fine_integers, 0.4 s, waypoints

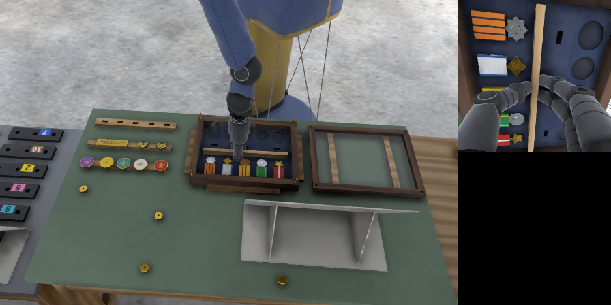R 513 -687 41, -7 7 -99, -76 64 10, 6, tips 0 -14 176, 15 14 178, -15 14 178. Base. Camera 1185 -1227 1094, -51 38 -78, 59 81 1
51328,-68725,4129,13111,-28100,-1442,611,0,-1436,17593,1517,1421,17762,-1517,1429,17757,0,0,0

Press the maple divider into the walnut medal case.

51445,-68563,3729,13147,-28114,-1465,0,0,266,16792,1517,-78,17162,-1517,-71,17157,-22,4,-1
